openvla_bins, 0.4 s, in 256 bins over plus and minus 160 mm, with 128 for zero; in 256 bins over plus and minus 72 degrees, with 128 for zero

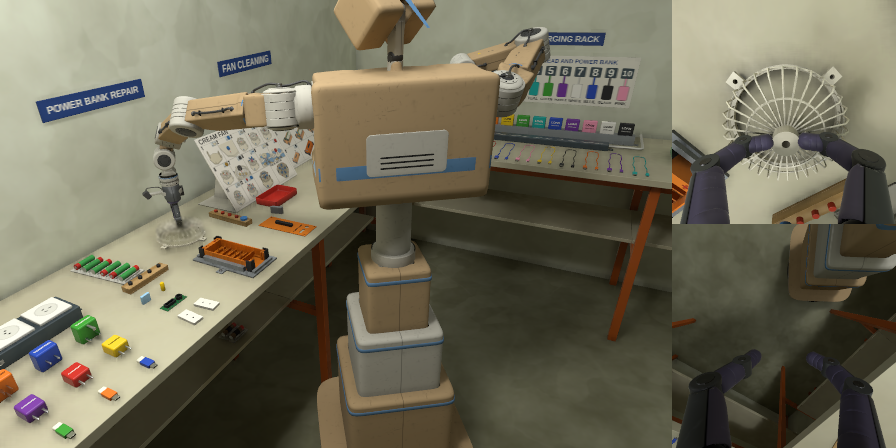R 400 -210 1561, 4 89 45, -99 9 -8, 52, tips 0 -35 146, 0 34 147. L -527 2 1552, 3 89 45, -42 -40 81, 24, tips 0 22 130, 0 -18 130. Base. Camera 1587, -4 -89 -46

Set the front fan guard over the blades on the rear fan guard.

128 128 128 128 128 128 105 128 128 128 128 128 128 127 106 117 128 128 128 18 128 130 129 128 126 130 128 128 128
